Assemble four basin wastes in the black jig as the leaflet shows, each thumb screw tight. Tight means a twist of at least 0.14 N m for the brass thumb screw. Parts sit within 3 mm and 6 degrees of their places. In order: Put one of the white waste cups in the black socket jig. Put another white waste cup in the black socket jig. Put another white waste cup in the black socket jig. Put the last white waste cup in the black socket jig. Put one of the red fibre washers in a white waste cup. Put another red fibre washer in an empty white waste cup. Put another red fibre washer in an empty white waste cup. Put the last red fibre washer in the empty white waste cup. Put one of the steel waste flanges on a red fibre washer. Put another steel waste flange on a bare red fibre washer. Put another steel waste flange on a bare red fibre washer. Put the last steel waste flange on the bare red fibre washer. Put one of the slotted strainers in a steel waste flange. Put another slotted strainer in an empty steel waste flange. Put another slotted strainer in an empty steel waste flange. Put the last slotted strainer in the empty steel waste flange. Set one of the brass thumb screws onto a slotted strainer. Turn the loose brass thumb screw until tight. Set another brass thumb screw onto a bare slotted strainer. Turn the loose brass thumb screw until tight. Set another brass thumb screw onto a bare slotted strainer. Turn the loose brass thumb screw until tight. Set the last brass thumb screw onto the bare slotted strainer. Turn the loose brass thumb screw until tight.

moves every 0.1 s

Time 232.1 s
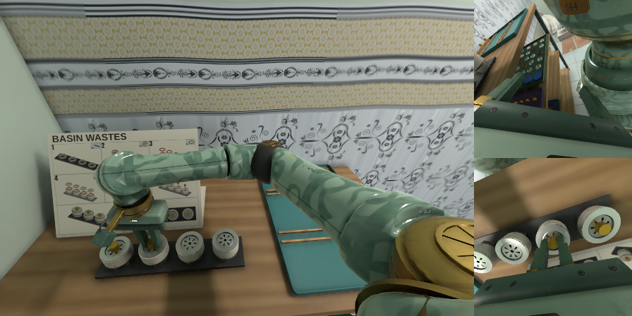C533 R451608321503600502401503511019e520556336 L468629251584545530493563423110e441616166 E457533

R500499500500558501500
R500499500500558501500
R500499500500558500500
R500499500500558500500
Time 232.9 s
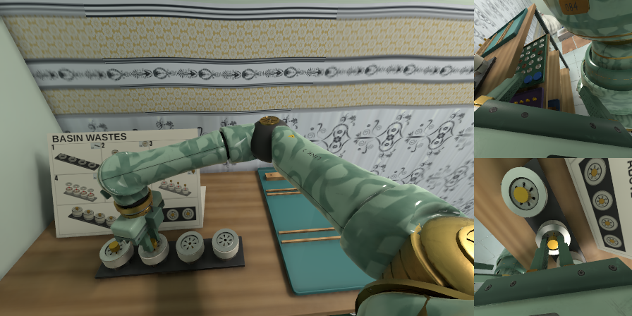C533 R451608321503600502530498595019e519543337 L468629251584545530493563423110e442616166 E457533

R500499500500558500500
R500499500501558500500
R500499500501558500500e499489499
R500499500501558501500
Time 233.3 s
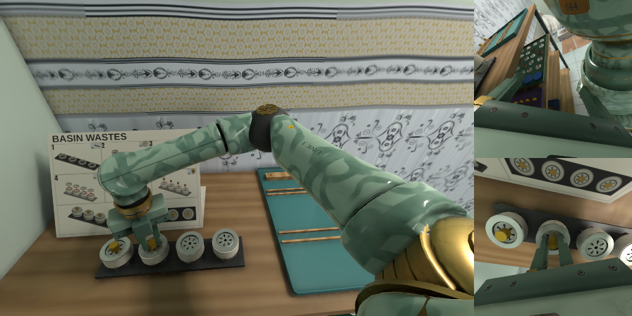C533 R451608321503600502593497537019e518537337 L468629251584545530493563423110e442616166 E457533

R500499500500549501500
R500499500500527500500
hold
hold
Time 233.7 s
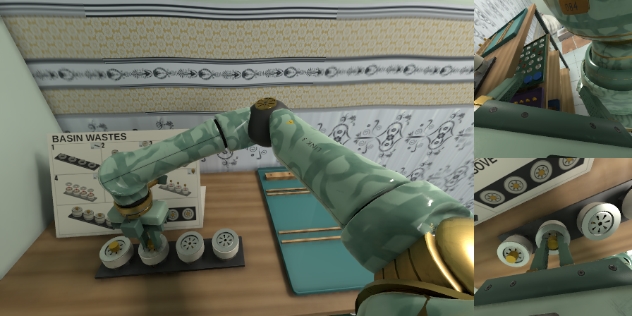C533 R451608322503600501600497492019e518534336 L468629251584545530493563423110e442616166 E457533

R500499500500500501510
R500499500500500501507
R500500499500498500500
R500500499500480500500
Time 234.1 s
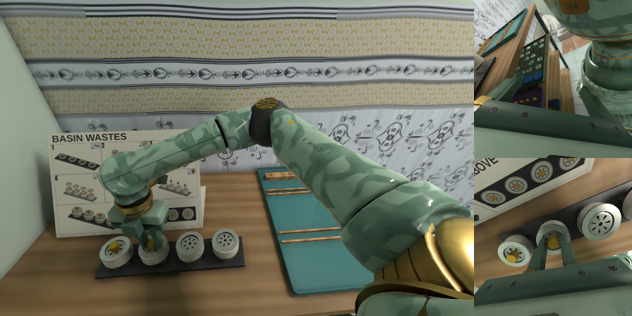C533 R451608322502600501600498493026e518534336 L468629251584545530493563423110e441616166 E457533

R501500499500457500500
R501500500500445500500
R500499500500442500500
R500499500500442500500
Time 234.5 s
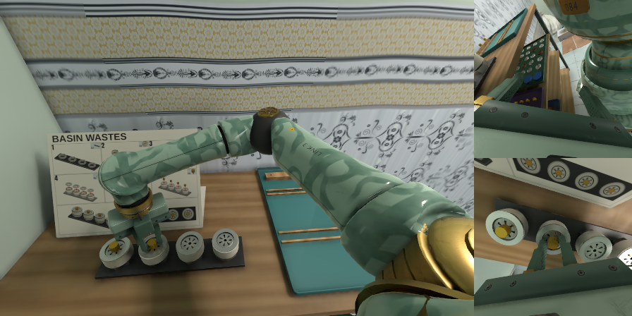C533 R451608321502600501578497563026e519540337 L468629251584545530493563423110e442616166 E457533

R500500500500442500500
R501500500500442500500
R501500500500442500500
R500500499500442500500
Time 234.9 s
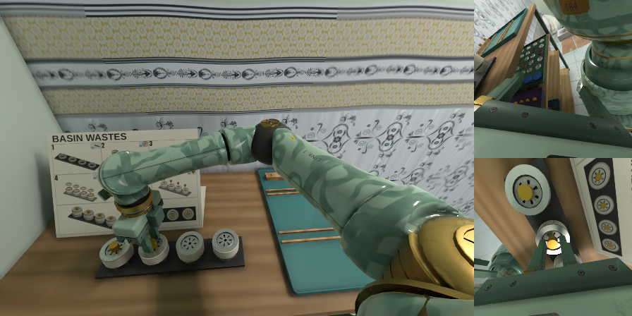C533 R451608321502600501501499600026e520546337 L468629251584545530493563423110e442616166 E457533

R500500499500442500500
R500500499500442500500
R500500500500442500500
R500499500500442500500
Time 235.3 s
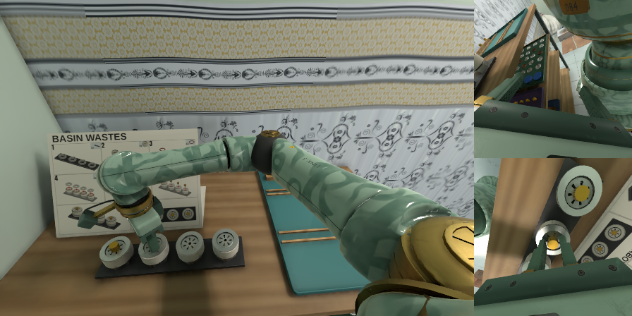C533 R451608321503600501423501564026e520552336 L468629251584545530493563423110e442616166 E457533

R500499500500442500500
R501500499500442501500
R501500499500442501500
R500500500500442500500
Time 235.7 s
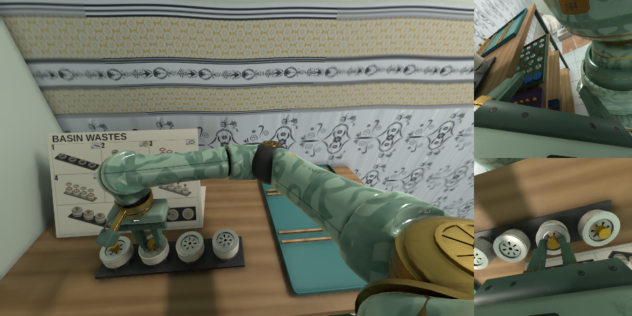C533 R451608321502600501402502481026e520558336 L468629251584545530493563423110e441616166 E457533

R500500500500442500500e498517495
R500500499500442500500
R500500499500442500500
R500500500500442500500
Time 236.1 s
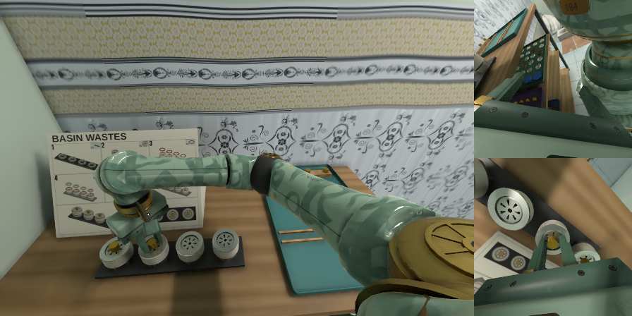C533 R450608320503600501453502412026e519564333 L468629251584545530493563423110e442616166 E457533

R501500500500442501500
R501500500500442501500e499517493
R500499500501444500484
R500500499501462500500
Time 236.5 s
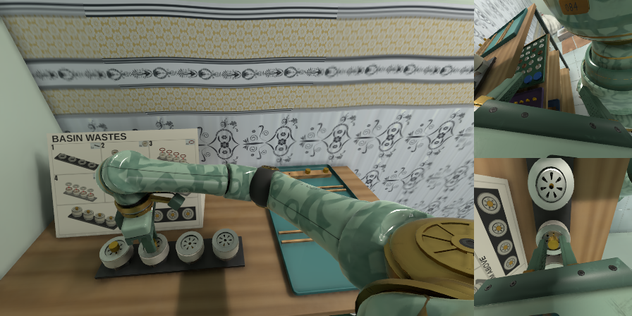C533 R450608321502600501537501407024e519570331 L468629251584545530493563423110e441616166 E457533

R500500499500485500500
hold
R500500500500502500500
R500500500500520500500
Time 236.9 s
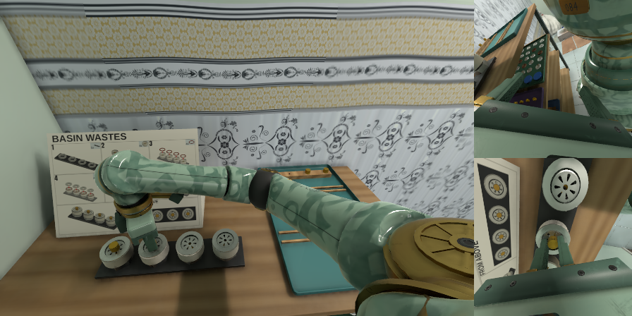C533 R450608320502600502548501412019e519571330 L468629251584545530493563423110e442616166 E457533

R501500500500543500500
R501500500500556500500e502488506
R500500500500558500500
R500500499500558500500
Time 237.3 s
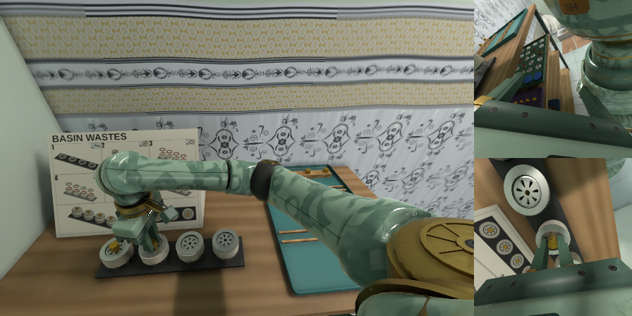C533 R450608321502600502475502403019e519566333 L468629251584545530493563423110e441616166 E457533

R500500500500558500500
R500500500500558500500
R500500500500558500500
R500500500500558500500
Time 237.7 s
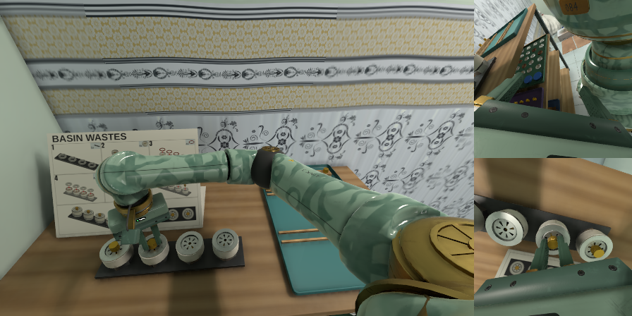C533 R451608321502600502409503458019e520559335 L468629251584545530493563423110e441616166 E457533

R500500500500558500500e501489503
R500500500500558500500
R500500500500558500500
R500500500500558500500
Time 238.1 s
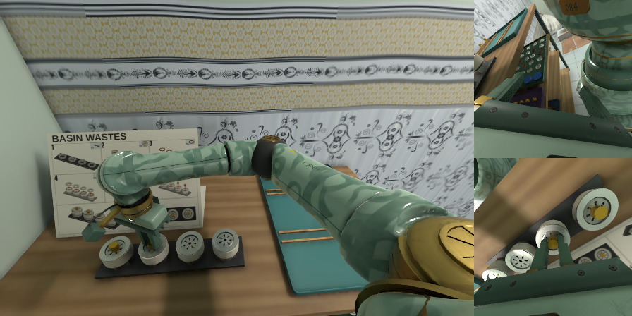C533 R451608321502600501410502543019e520553336 L468629251584545530493563423110e441616166 E457533

R500500500500559500500
R500500500500559500500
R500500500501558500500
R500500500501558500500
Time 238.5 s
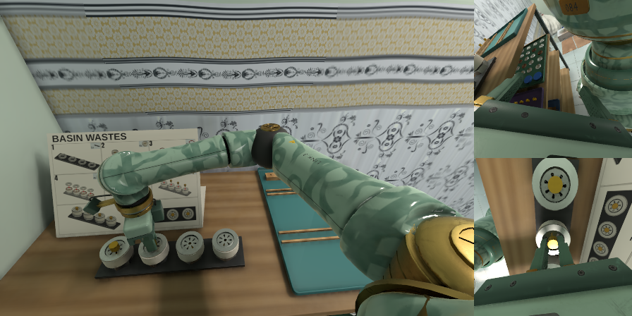C533 R451608321502600502477499597019e520547337 L468629251584545530493563423110e441616166 E457533

R500500500500558500500
R500500500500558500500
R500500500500557500500
R500500500500544500500
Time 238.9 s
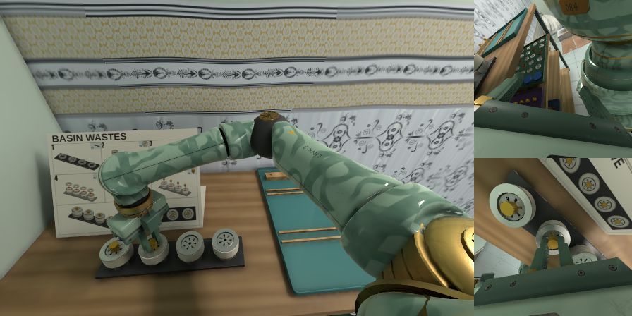C533 R451608321502600501551498586019e519540337 L468629251584545530493563423110e441616166 E457533

R500500500500528500500
R500500500500516500500
R500500499500510500500
hold
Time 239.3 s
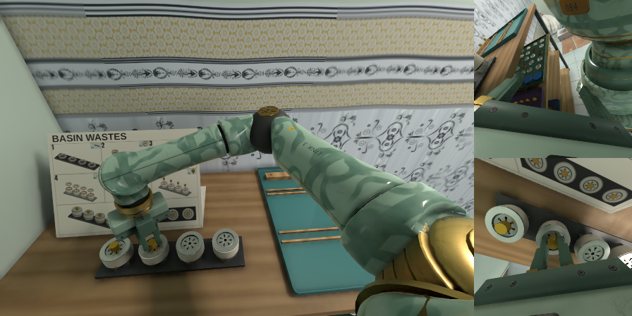C533 R451608321502600501579497561019e519538337 L468629251584545530493563423110e441616166 E457533

R500500499500502500500
hold
hold
R500500499500500500510
hold
